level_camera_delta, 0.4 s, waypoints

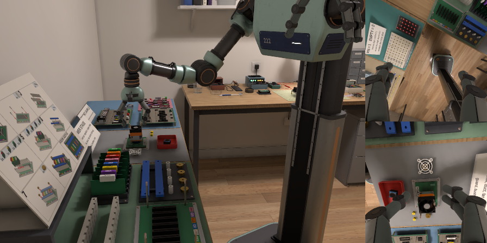R -197 400 1146, 0 100 0, -100 0 -9, 64, tips 0 -41 145, 12 40 147, -12 40 147. L 271 31 625, 0 100 0, -48 0 88, 126, tips 0 75 145, 12 -74 147, -12 -74 147. Base. Camera 526, 0 33 94, 100 0 0

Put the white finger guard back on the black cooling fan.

R504560450500501500501i500501500m500501500 L500500499500500500500 B500500500
